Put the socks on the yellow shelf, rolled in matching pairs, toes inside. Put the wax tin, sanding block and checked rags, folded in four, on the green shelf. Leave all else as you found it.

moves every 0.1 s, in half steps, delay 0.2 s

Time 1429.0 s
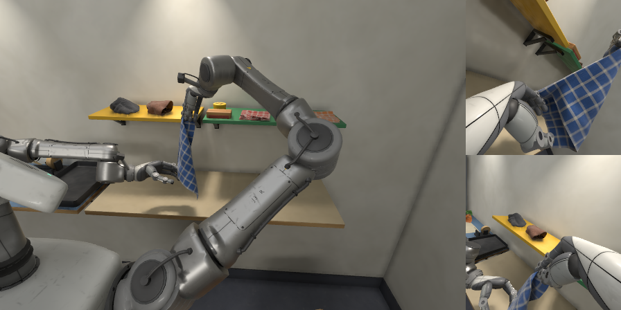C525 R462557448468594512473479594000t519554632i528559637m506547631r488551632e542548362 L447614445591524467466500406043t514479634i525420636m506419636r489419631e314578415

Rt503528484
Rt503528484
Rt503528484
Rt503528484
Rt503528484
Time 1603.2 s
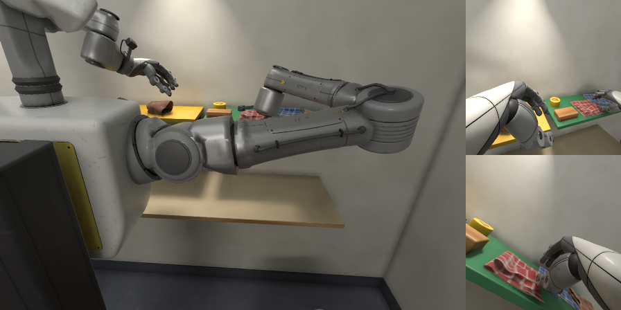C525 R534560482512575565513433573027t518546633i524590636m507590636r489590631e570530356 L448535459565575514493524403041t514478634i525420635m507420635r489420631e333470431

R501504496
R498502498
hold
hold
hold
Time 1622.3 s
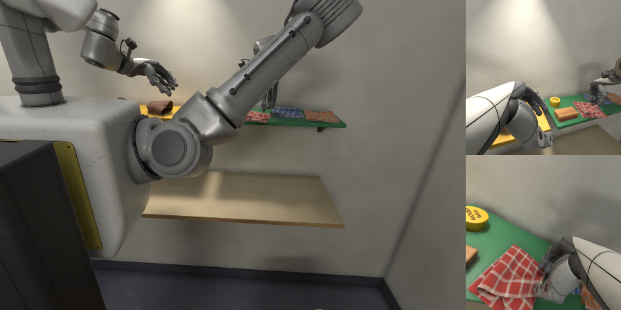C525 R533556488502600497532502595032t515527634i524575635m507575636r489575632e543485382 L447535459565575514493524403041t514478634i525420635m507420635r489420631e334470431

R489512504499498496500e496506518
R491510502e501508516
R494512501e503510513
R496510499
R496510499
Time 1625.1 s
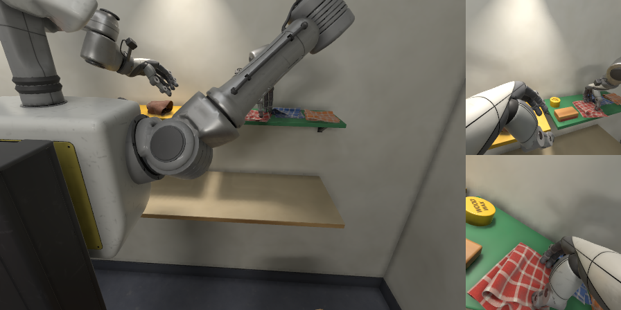C525 R531563492505600497527501596060t512513634i525590635m507589635r489589632e543487387 L447535459565575514493524403041t514478634i525420635m507420635r489420631e334470431

R497498504500496500500
R497496504502496500500
R497496504502496500500
R498498502500496500500
R498498500
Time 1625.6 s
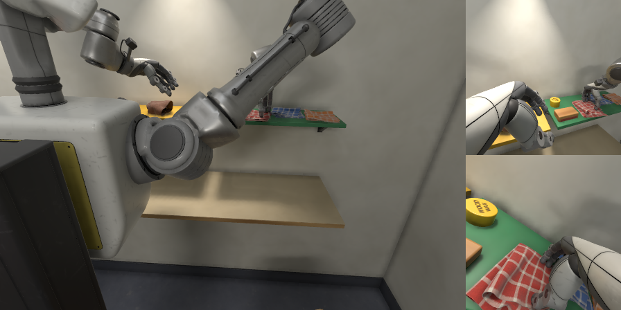C525 R531563493505600498523501597061t512512634i525589635m507590635r489590632e544489388 L447535459565575514493524403041t514478634i525420635m507420635r489420631e334470431

hold
hold
R496498497502500500500
R496500497
R498500498502500502500
R498500498501500504500
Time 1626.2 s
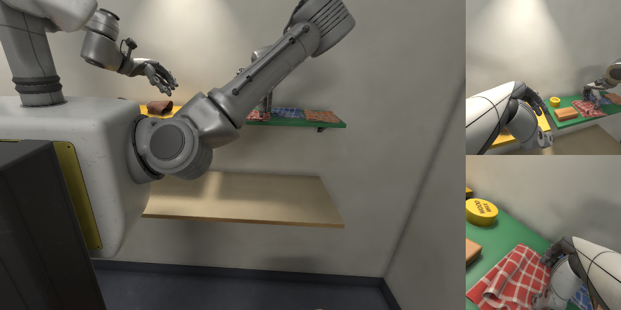C525 R531563494505600499521500598061t512512634i525589635m507590635r489590632e544489388 L447535459565575514493524403041t514478634i525420635m507420635r489420631e334470431

R498500498502500502500
hold
hold
Rt500500501
hold
R495498503500498500500
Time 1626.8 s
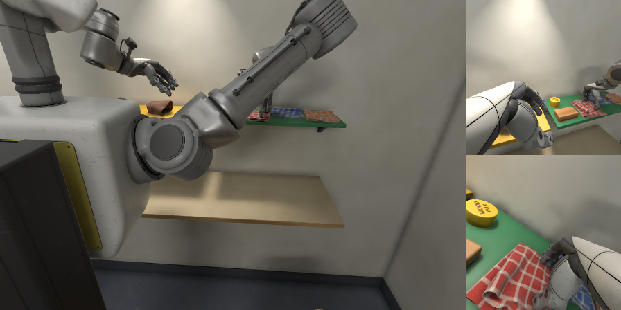C525 R531563494503600499521500598061t512512634i525589635m507590635r489590632e545490388 L447535459565575514493524403041t514478634i525420635m507420635r489420631e334470431

R494498509500496500500t500501500
R493498513500494500500
R493498515502494500500
R490498516502494500500
R490498516
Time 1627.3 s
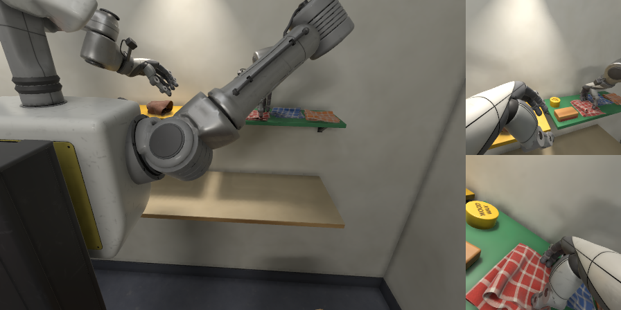C525 R530563497503600499518500598061t512512634i525589635m507590635r489590632e544490390 L447535459565575514493524403041t514478634i525420635m507420635r489420631e334470431

R493498513500496500500
R494500507
hold
R496498499
hold
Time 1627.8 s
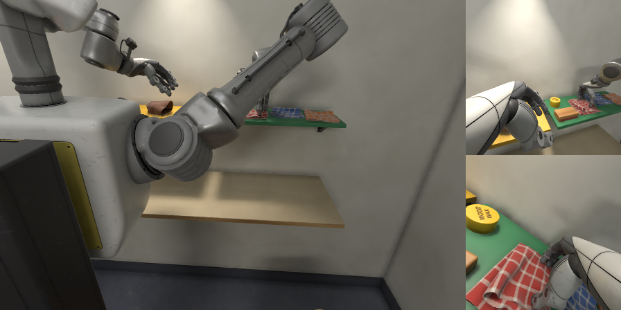C525 R529563500503600499515501599062t512512634i525589635m507589635r489590632e543491393 L447535459565575514493524403041t514478634i525420635m507420635r489420631e334470431

hold
Rt500502499
R496494497
R497488495502500498500
R497480495503500496500
R497474495501502494500t500499501
R497474493501502494500
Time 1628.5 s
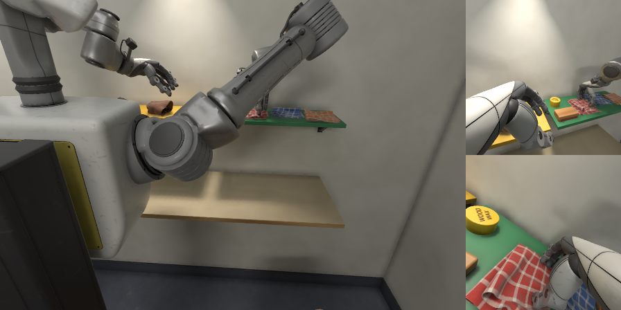C525 R529561500504600500515499599060t513514633i525589635m507590635r489590632e543490392 L448535459565575514493524403041t514478634i525420635m507420635r489420631e334470431

R497478493501502494500e498496500
R501484486500502490500e503500496
R507488477501504486500e502496490
R509488467500504482500
R513488458498502479500
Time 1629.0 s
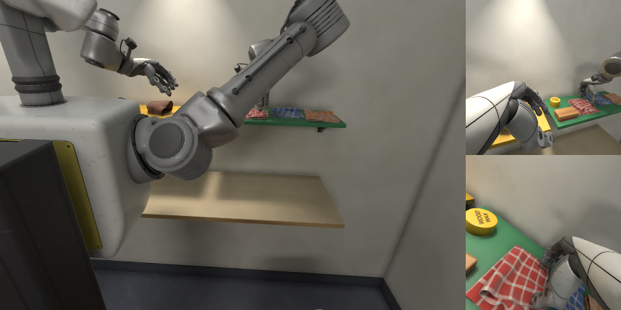C525 R530557497512599501517497599061t512513634i525589635m507590635r489590632e543488390 L447535459565575514493524403041t514478634i525420635m507420635r489420631e334470431

R513490456499502477500
R515492456497504477500
R512496462497504477500
R507500469496504479500e493492496
R503504474496504481500e495496503
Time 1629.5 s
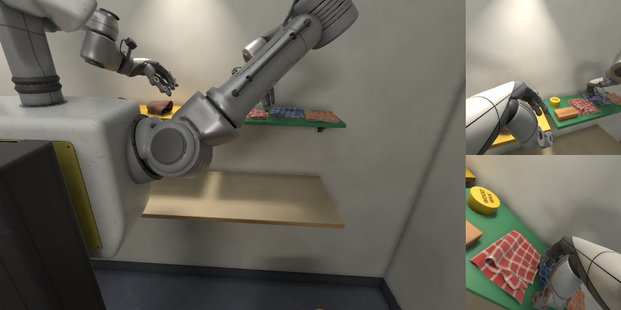C525 R535555487531595499519494598061t512513634i525589635m507590635r489590632e542484383 L447535459565575514493524403041t514478634i525420635m507420635r489420631e334470431

R503510478494504480500e492496511
R502512480495502483500e491496514
R499512484497502487500e493500513
R498508489498502491500e495500513
Re496502511
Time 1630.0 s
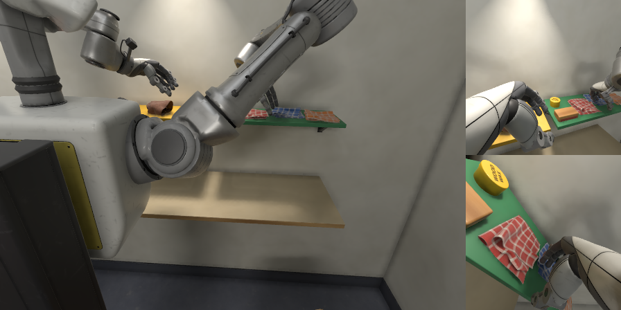C525 R537558482545589495521495598061t512513634i525589635m507590635r489590632e541483383 L447535459565575514493524403041t514478634i525420635m507420635r489420631e334470431

hold
hold
hold
R499504496
R499510496e504510509
R498514498e508514512
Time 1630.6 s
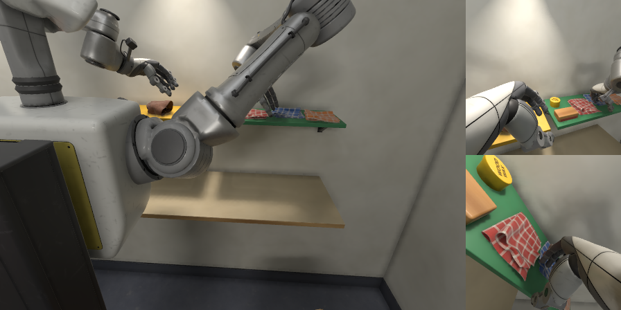C525 R537559481547588495521495598061t512513634i525589635m507590635r489590632e541484384 L447535459565575514493524403041t514478634i525420635m507420635r489420631e334470431

R498516498e508514512
R496514497e504510511
R496510497
R497504495500500498500
hold
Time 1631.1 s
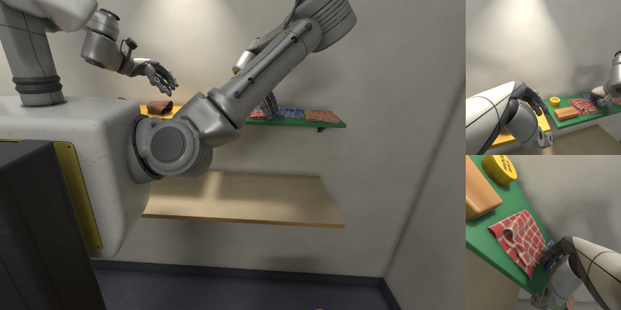C525 R538563481547588495521495598061t512513634i525589635m507590635r489590632e543487386 L448535459565575514493524403041t514478634i525420635m507420635r489420631e334470431

R498498498
hold
R498498498
R497498493
R497498487
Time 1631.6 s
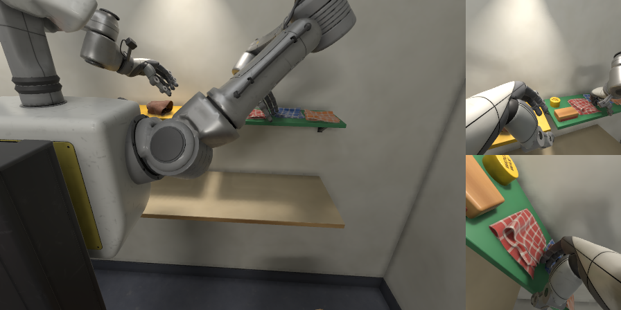C525 R538563481547588495521495598061t512513634i525590635m507590635r489590632e543486386 L447535459565575514493524403041t514478634i525420635m507420635r489420631e334470431

R495498483
R496498481
R497498483
R497498487i500499500
hold
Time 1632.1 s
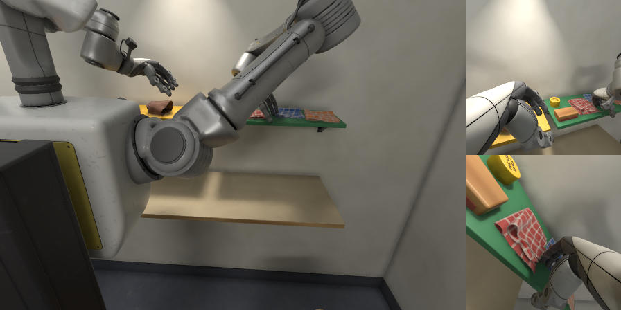C525 R537563478547588495521494598061t512513634i525590635m507590635r489590632e545487383 L447535459565575514493524403041t514478634i525420635m507420635r489420631e334470431

hold
Ri500498500
hold
R499496496
R498492498
R498486500
R497484504i500501500
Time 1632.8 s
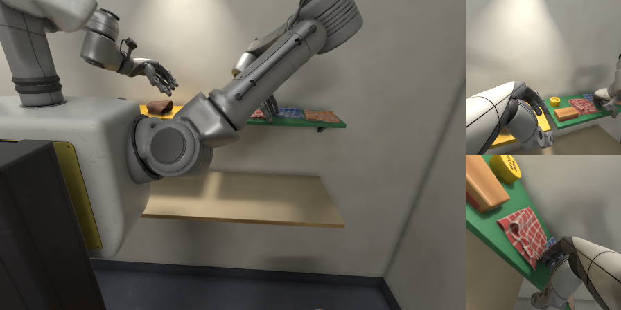C525 R537563477547588495521495598060t512512634i525589635m507590635r489590632e545487382 L447535459565575514493524403041t514478634i525420635m507420635r489420631e334470431

R497484505
R494490507
R492494509
R494498509
R494500509
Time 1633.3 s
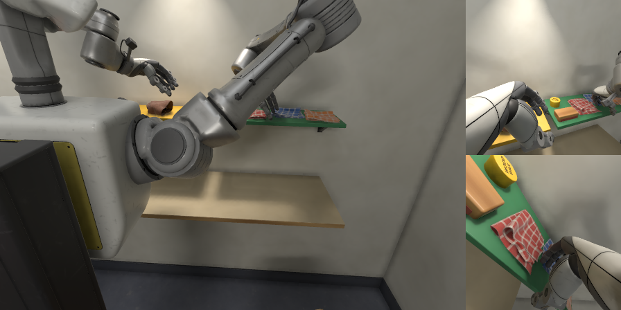C525 R537561479547588494521495598061t512512634i525589635m507590635r489590632e544486383 L447535459565575514493524403041t514478634i525420635m507420635r489420631e334470431

R495506503
R496508499
R496510497
R496508497
hold
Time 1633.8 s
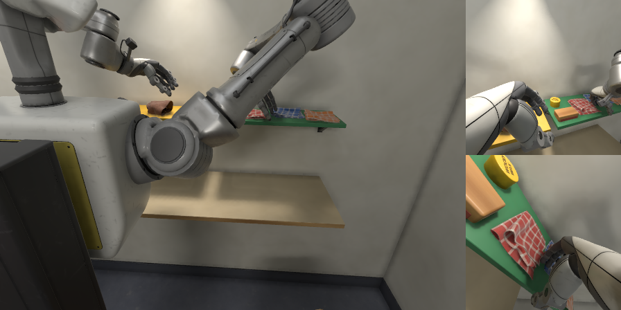C525 R536563481547588494521495598061t512512634i525589635m507590635r489590632e542486386 L447535459565575514493524403041t514478634i525420635m507420635r489420631e334470431

hold
R498498498
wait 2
R497498493
R497498487
R497498483
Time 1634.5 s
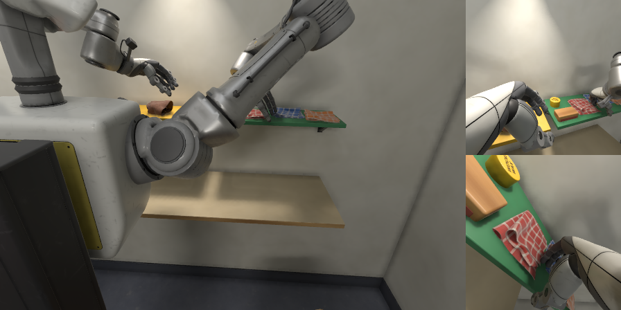C525 R536563480547588495521495598061t512512634i525590635m507590635r489590632e542486386 L447535459565575514493524403041t514478634i525420635m507420635r489420631e334470431

R498498481
R497498483
R497498487
hold
R497498495
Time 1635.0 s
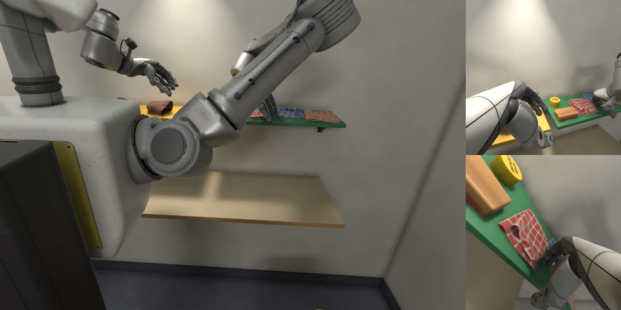C525 R536563477547588495521494598061t512512634i525590635m507590635r489590632e544486383 L448535459565575514493524403041t514478634i525420635m507420635r489420631e334470431

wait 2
R502490500i501499501
R504480501
R506470501i500499500
R508464500e508506491
R507456497
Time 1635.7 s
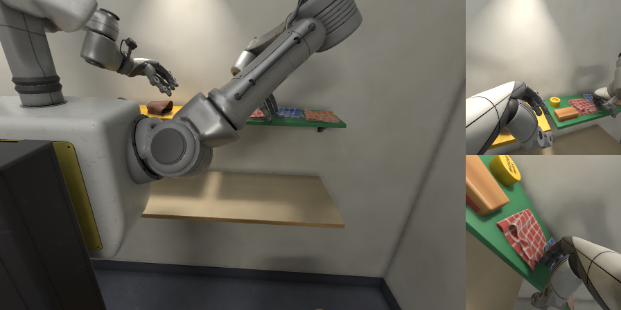C525 R537561477547588495521495598061t512512634i525589636m507590635r489590632e545486381 L447535459565575514493524403041t514478634i525420635m507420635r489420631e334470431

R506454493500500500500i500501500
R502456488502500502500
R499462484504500503500
R497464475505500505500
R495466466508500510500
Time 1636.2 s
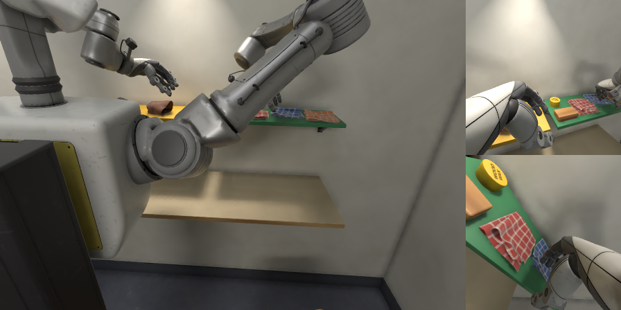C525 R539550476546589495521494598061t512512634i525589636m507590635r489590632e548488376 L447535459565575514493524403041t514478634i525420635m507420635r489420631e334470431

R497466458511498515500
R498468453513498517500
R496470450513498517500
R494474450513498517500
R493478454511498515500
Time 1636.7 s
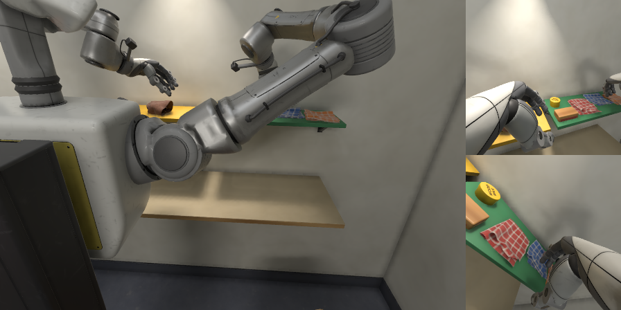C525 R538542467535593505521487597061t512512634i525590636m507590635r489590632e560502363 L448535459565575514493524403041t514478634i525420635m507420635r489420631e334470431

R495480458511498515500
R497482467508498512500
R498486473507498508500
hold
hold
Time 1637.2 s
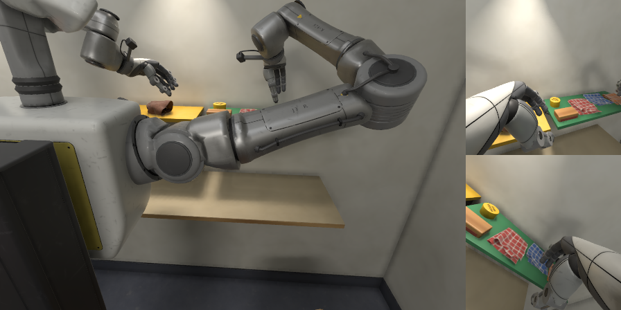C525 R537537457522596515521480596061t512512634i525590636m507590635r489590632e568522357 L447535459565575514493524403041t514478634i525420635m507420635r489420631e333470431

R496498497
hold
Rt500498500i500502500m500502500r500502500 Lt500503500i500498500m500497500r500497500
R495496493t499494500i500505500m500505500r500505500 L495498493502500502500t499506500i500494500m500494500r500494500
R490494488502500500500t499491500i500508500m500509500r500509500 L490496488t498509500i500491500m500491500r500491500
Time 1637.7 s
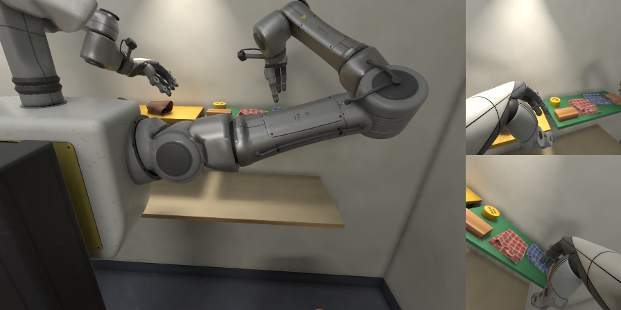C525 R537537456522596516520479596061t512512634i525590636m507590635r489590632e568523357 L447535459565575514493524403041t514478634i525420635m507420635r489420631e333470431

R487494483t498489500i500510500m500511500r500511500 L487496483501498504500t498511500i500489500m500490500r500489500
R484492478502500498500t498489500i500511500m500511500r500511500 L484496478503498507500t498511500i500489500m500489500r500489500
R483492476502500498500t498489500i500511500m500511500r500511500 L483496476502498509500t498511500i500489500m500489500r500489500
R481492475504500501500t498490499i500511499m500511500r500510500 L481494475502498509500t498511500i500489500m500489500r500489500
R479492473504500501500t499493499r500508499 L481494474502498509500t498511500i500489500m500489500r500489500
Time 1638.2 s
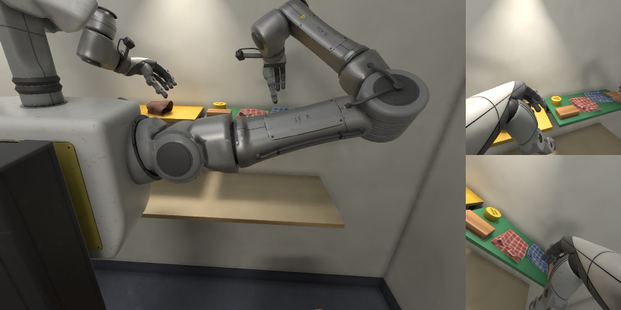C525 R535536453522596518520477595089t510499634i525603636m507603636r488604632e569525356 L445534456562577516493526404069t512491634i525406635m507406635r488406631e333468427

R477492473504500499500 L480494471504498509500t498511499i500491500m500489500r500490500
R478492471 L480494471504498509500t498510499m500490500r500492500
R478490471502500498500e499498496 L480494471504496509500i500497500r500493500
R478490471504500499500 L480496471504496511500i500496500
R478492471 L479496473502498511500e503482476
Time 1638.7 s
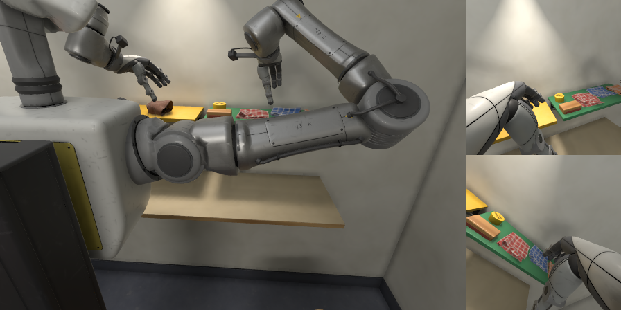C525 R530534446522595521521474594104t509490633i525612635m507612636r488614631e569528356 L440533449555581520493528404102t509509633i525392635m507390635r488390631e332463422

R481492474502500498500 L481496474502498509500
R483492476502500498500 L481494475502498509500i500499500
R482494478502500498500 L482496478502498509500
R484494480502500500500 L486496481503498507500
R487494485502500500500 L489498485
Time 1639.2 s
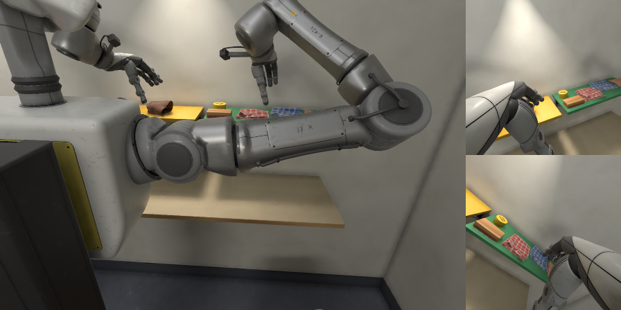C525 R525533440524594525520470593104t509490633i525612635m507612636r488614631e570529355 L435532443547585523493530405104t509510633i525387635m507388635r488387631e332459416

R490496488 L492498488501498504500
R493496492 L493498492
hold
R496498497 L496498497
hold
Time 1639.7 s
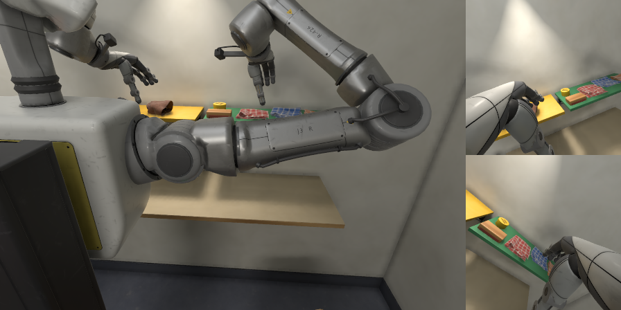C525 R523532437523594526520469593104t509490633i525612635m507612636r488614631e570529355 L433532440544586525494531405104t509510633i525388635m507388635r488387631e333458414

hold
hold
hold
hold
hold
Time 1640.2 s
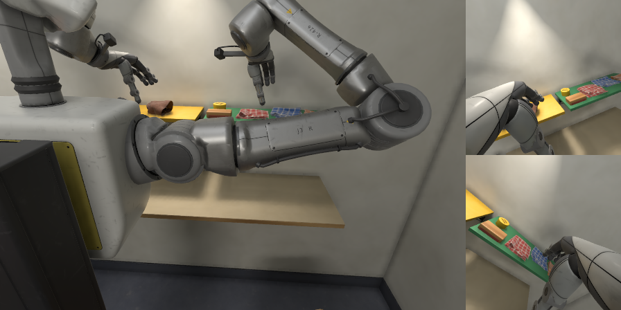C525 R523532437523594526520469593104t509490633i525612635m507612636r488614631e570529355 L433532440544586525494531405104t509510633i525388635m507388635r488387631e333458414

hold
hold
hold
hold
hold
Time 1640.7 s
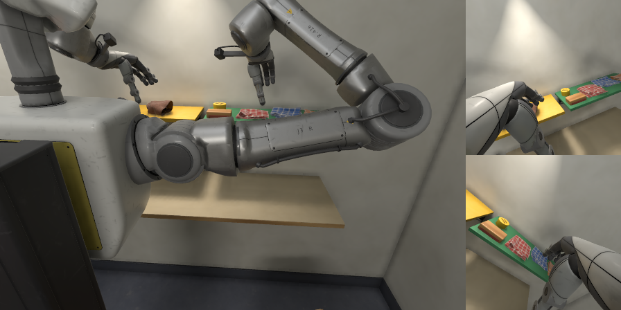C525 R523532437523594526520469593104t509490633i525612635m507612636r488614631e570529355 L433532440544586525494531405104t509510633i525388635m507388635r488387631e333458414

done
